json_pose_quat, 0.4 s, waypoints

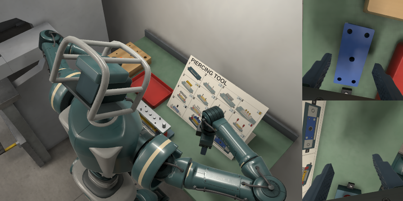R 302 -250 153, 1 0 -100, -92 -40 0, 66. L 313 275 54, 1 0 -100, 99 -12 1, 70. Base. Camera -225 -448 1160, 44 41 -80, 66 -75 -2
{"right": {"position": [0.302, -0.250, 0.153], "rotation": [0.001, 0.836, -0.549, 0.004], "gripper": 0.066}, "left": {"position": [0.313, 0.275, 0.054], "rotation": [0.002, 0.749, 0.662, 0.005], "gripper": 0.070}, "base": [0.000, 0.000, 0.000]}

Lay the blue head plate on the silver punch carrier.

{"right": {"position": [0.302, -0.250, 0.152]}, "left": {"position": [0.312, 0.272, 0.019]}}
